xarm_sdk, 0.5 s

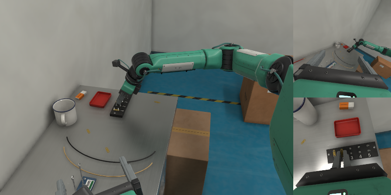R 599 -544 44, 46 -7 -88, -18 -98 -1, 9. L 567 80 329, 36 -91 -19, -91 -39 12, 110. Camera 457 423 759, 2 -81 -59, -100 -3 0
right.set_servo_cartesian([598.9, -544.4, 44.1, -179.3, -27.8, -10.8])
right.set_gripper_position(66)
left.set_servo_cartesian([567.0, 80.0, 328.6, 147.5, -77.0, -35.2])
left.set_gripper_position(850)

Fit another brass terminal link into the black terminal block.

right.set_servo_cartesian([600.9, -544.8, 42.1, -179.4, -28.2, -10.6])
right.set_gripper_position(48)
left.set_servo_cartesian([566.3, 79.3, 328.7, 147.4, -77.1, -35.1])
